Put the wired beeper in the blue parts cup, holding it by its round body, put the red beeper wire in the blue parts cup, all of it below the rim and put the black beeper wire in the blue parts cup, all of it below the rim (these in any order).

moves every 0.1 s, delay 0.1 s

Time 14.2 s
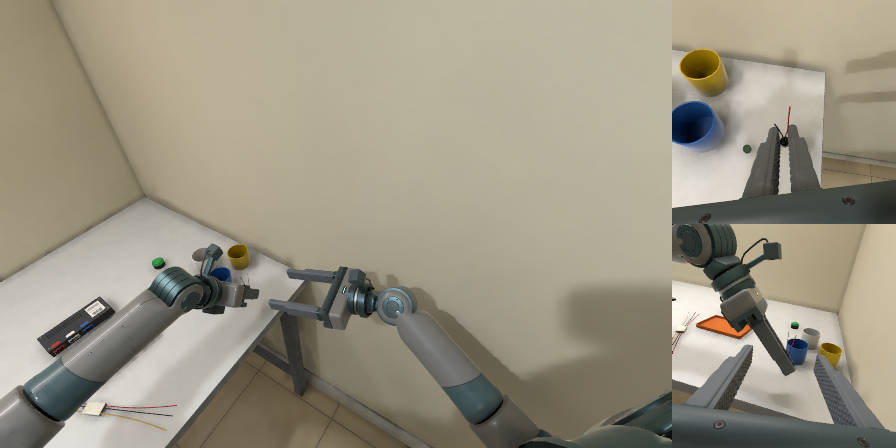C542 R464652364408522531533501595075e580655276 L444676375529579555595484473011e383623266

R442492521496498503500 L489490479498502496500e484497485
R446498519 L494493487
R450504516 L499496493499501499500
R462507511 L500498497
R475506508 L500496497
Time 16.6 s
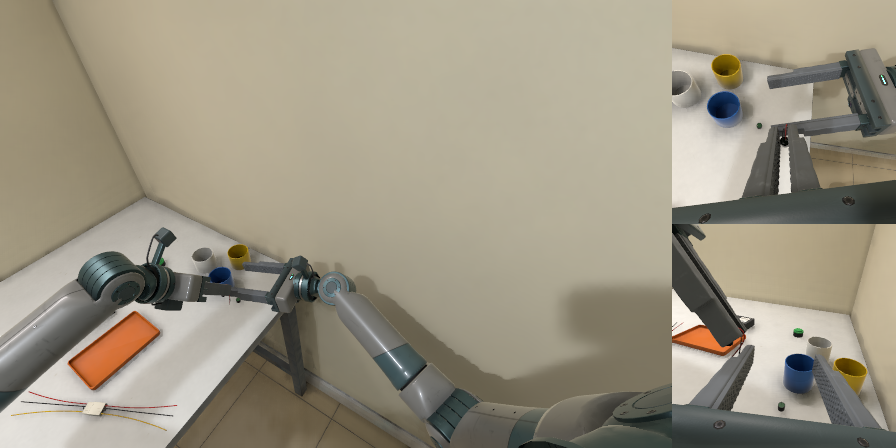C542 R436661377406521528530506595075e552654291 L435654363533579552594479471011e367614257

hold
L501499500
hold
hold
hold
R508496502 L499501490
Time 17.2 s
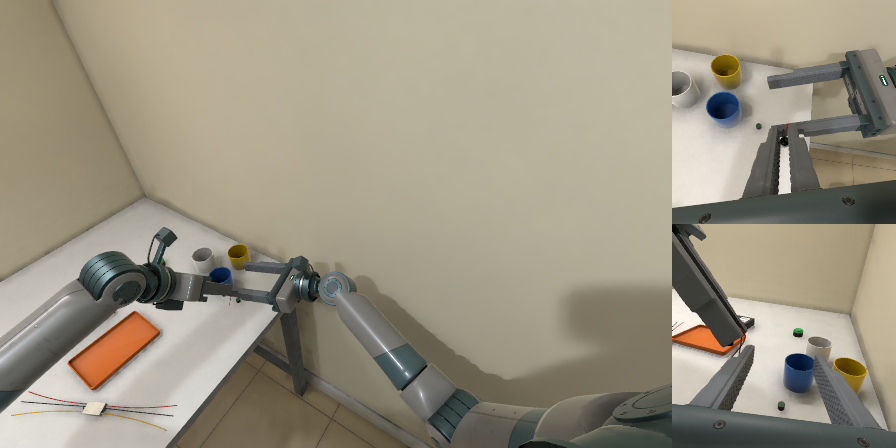C542 R437661377406521529530506595075e553655291 L436654363533579552594479471011e367614258

R516493503 L497504483
R531487499 L497509481
R539484493 L498513487499499500500e500509489
R531487493 L495511502495496502500
R516493496 L490506519490493505500
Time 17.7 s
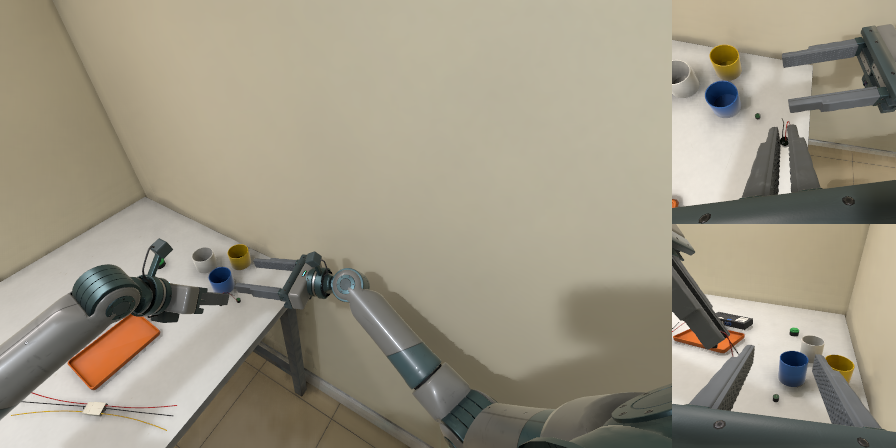C542 R446658377407521529531506595075e560655290 L435657358533579552594479472011e366616253

L485502531486490508500
L482502536484488509500
L482500537483487510500
L482499536483488510500
L482498536484488510500
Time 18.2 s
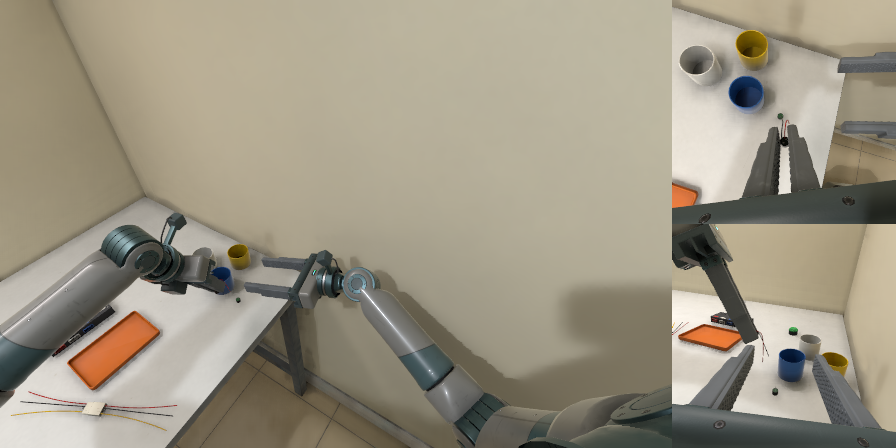C542 R449656376407521529530507595075e563655289 L428660370518591538598485490011e374609271

L482499535484488510500
L485498529487489509500
L489498522490492507500
L494498512495495505500
L497498504498498502500
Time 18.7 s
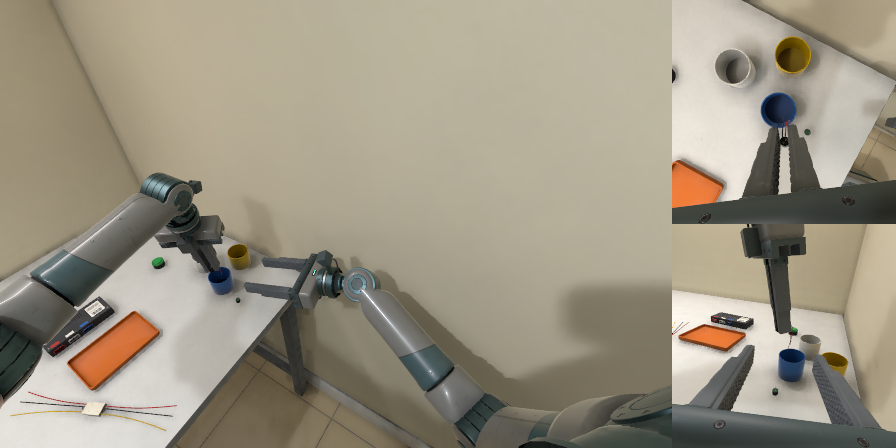C542 R449656376406521529531506595075e563655289 L420660385501599517600498509011e391596293

hold
hold
hold
L500513499
L500527500
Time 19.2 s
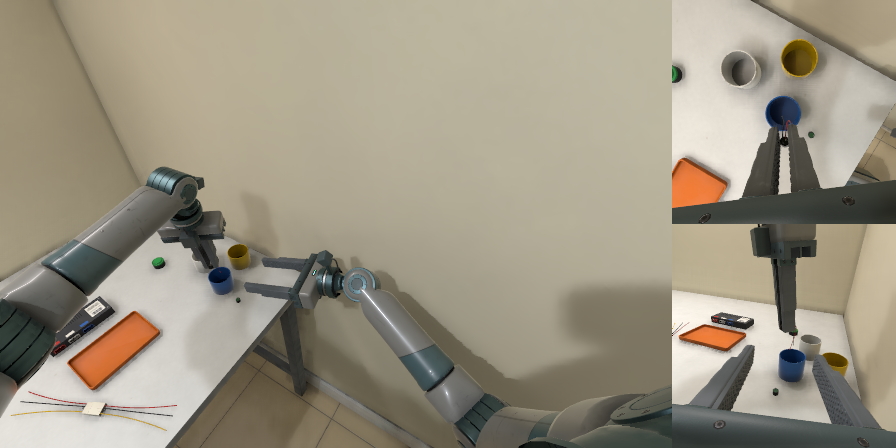C542 R449656376406521529530506595075e563655289 L420659386499599515599500510011e394595295

L500535504
L499534509
L499525511
L499518508
L500516505
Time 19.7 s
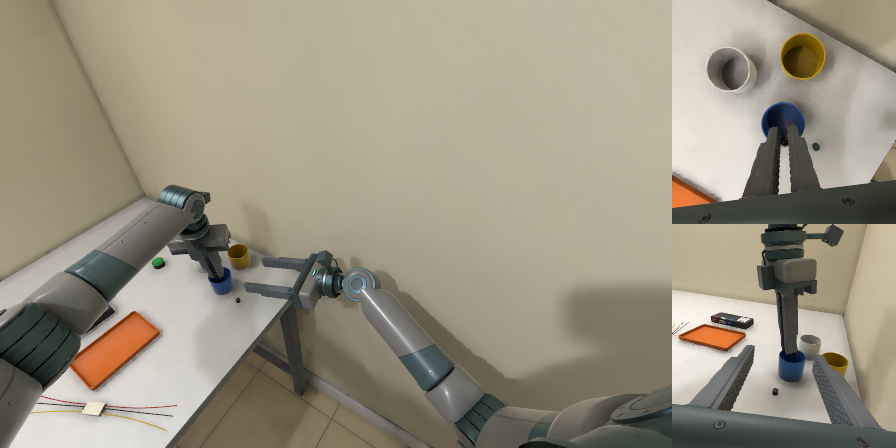C542 R449656376406521529530506595075e563655289 L419673389499599514599500510011e400599297

L499519503
L500523502
L500524502
L500520501
L500513501
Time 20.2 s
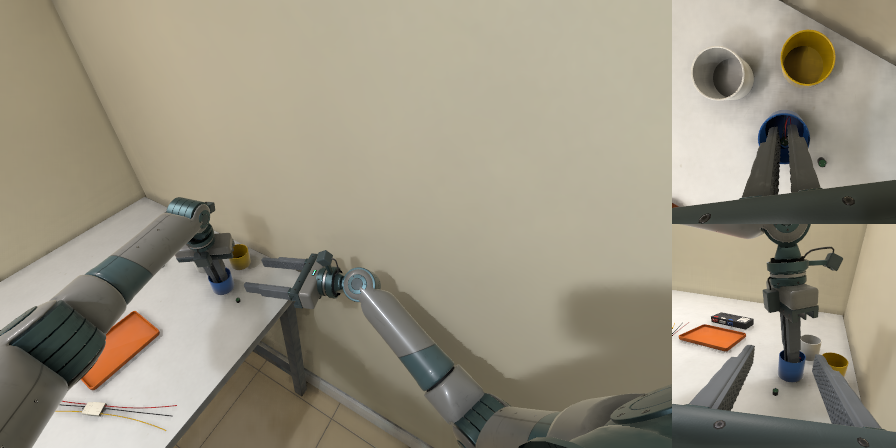C542 R449656376406521529530506595075e563655289 L419683391499599514599500510011e407600298

L499506500
hold
hold
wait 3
L500498497
hold
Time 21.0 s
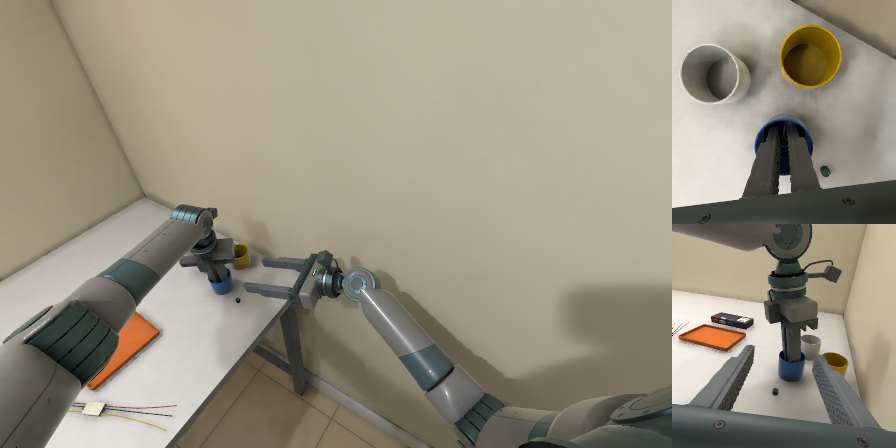C542 R449656376406521528530506595075e563655289 L419686392499599515599500510011e409601299

L499498497
hold
hold
hold
L500499499500500500510
L500498499500500500506
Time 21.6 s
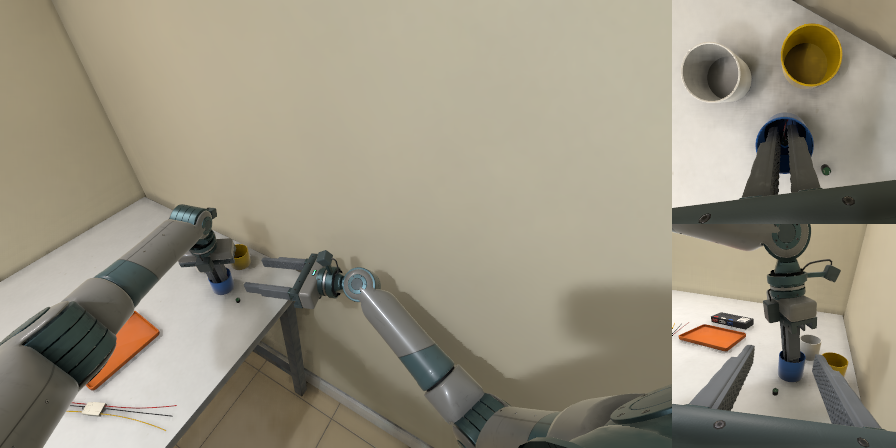C542 R449656376406521528530506595075e563655289 L419686392499599515599500510011e409601299

hold
L500498498
L500494497
L500485496
L500472494
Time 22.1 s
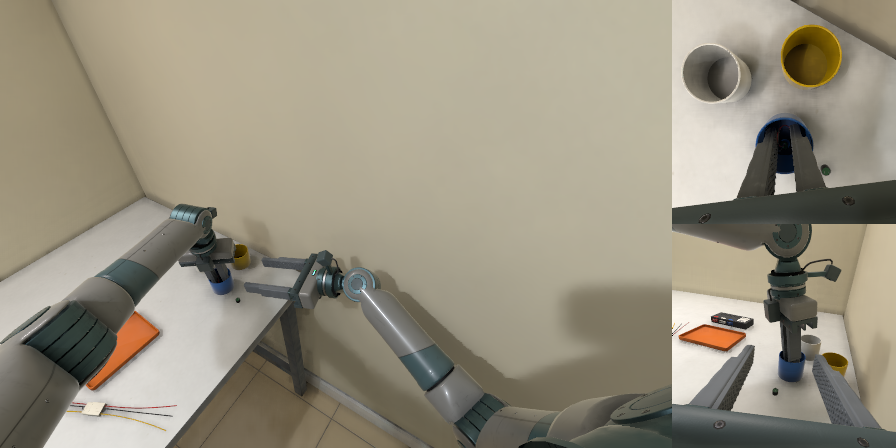C542 R449656376406521529530506595075e563655289 L419686392499599515599500510017e409601299

L501459493
L501452490503500500500
L501451488508500501500
L501453484512500501540
L502455480514500501540
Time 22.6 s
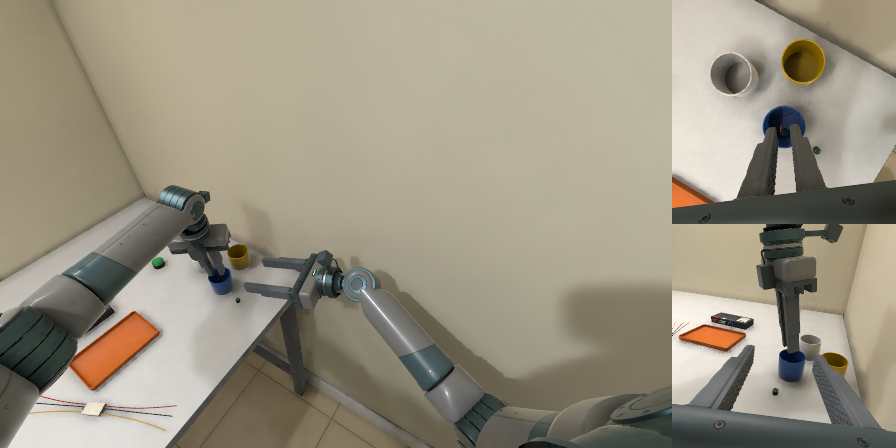C542 R449656376406521528530507595075e563655289 L419669389498598519599500510017e396599294

L502460479513500501540
L502468482511500501533
L502479487507500500500
hold
L500496497501500500500
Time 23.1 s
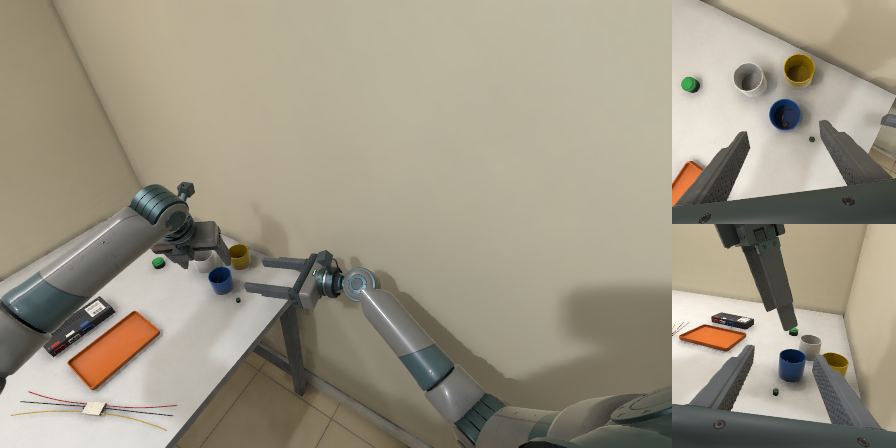C542 R449656376406521528530506595075e563655289 L420653382496593537599500511090e381601283

hold
hold
L501499499
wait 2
L501499500
hold
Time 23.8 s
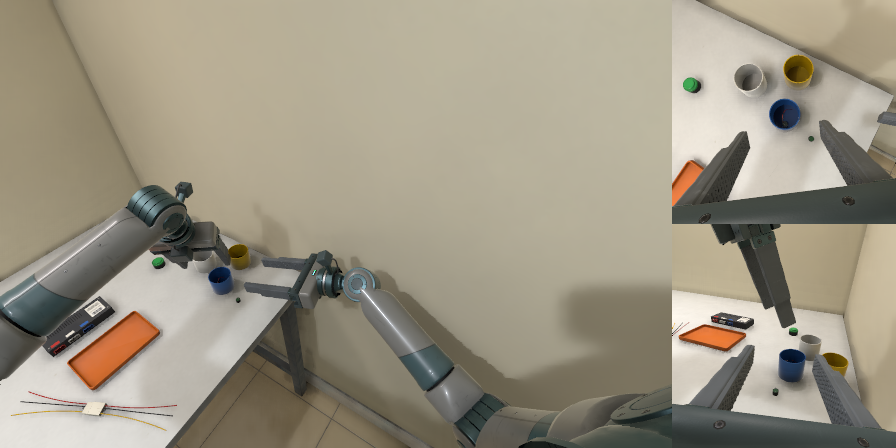C542 R449656376406521529530506595075e563655289 L420652381496592538599500511090e380601283

hold
hold
hold
hold
hold
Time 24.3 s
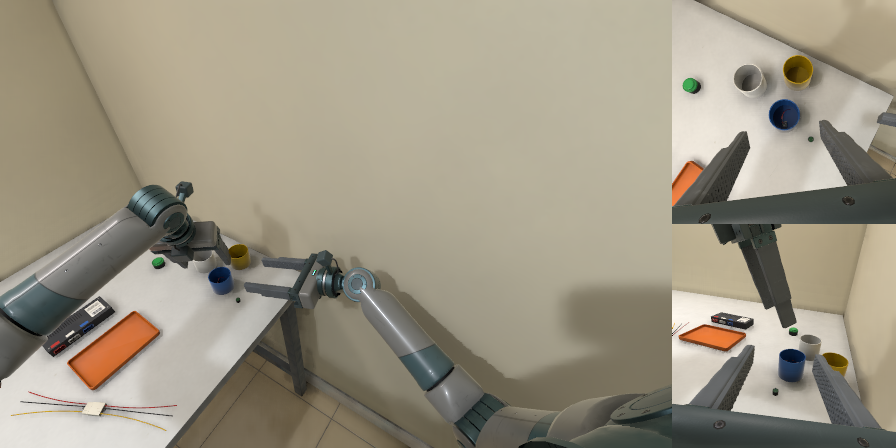C542 R449656376406521529530506595075e563655289 L420652381496592538599500510090e380601283

hold
hold
hold
hold
hold
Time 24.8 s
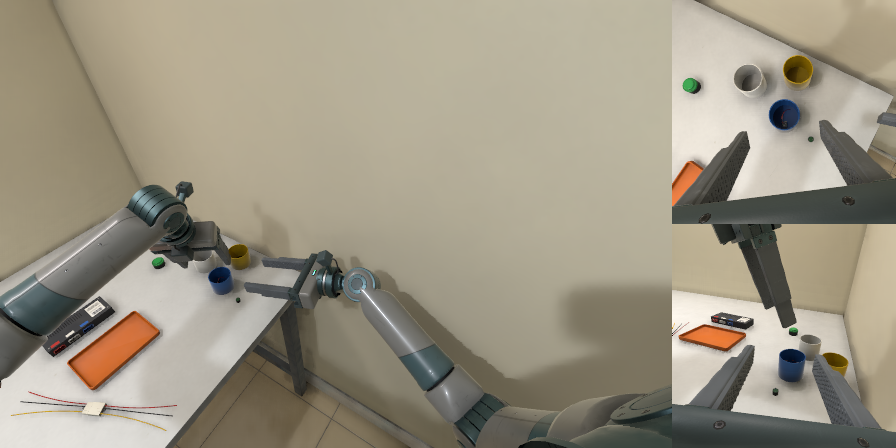C542 R449656376406521529530506595075e563655289 L420652381496592538599500510090e380601283

done
